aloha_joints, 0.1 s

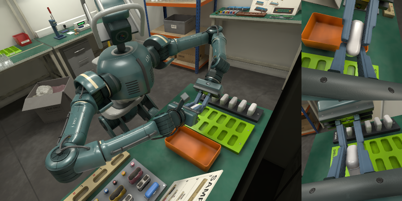R joints 92 47 -95 118 137 -25 128, 394 29 153, 0 94 -35, 100 1 1, 22. L joints 97 57 -99 119 -48 38 -50, 395 47 130, 0 -85 -53, -100 0 -1, 21. Torso joints 265. Base. Camera 667 -430 643, -59 50 -63, 73 67 -15
[1.700, 0.991, -1.723, 2.078, -0.838, 0.666, -0.866, 0.19, 1.601, 0.819, -1.657, 2.051, 2.390, -0.441, 2.229, 0.20, 0.265, 0.000, 0.000, 0.000]

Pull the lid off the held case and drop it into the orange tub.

[1.701, 0.991, -1.724, 2.081, -0.838, 0.665, -0.865, 0.33, 1.603, 0.820, -1.659, 2.052, 2.388, -0.436, 2.232, 0.00, 0.265, 0.000, 0.000, 0.000]
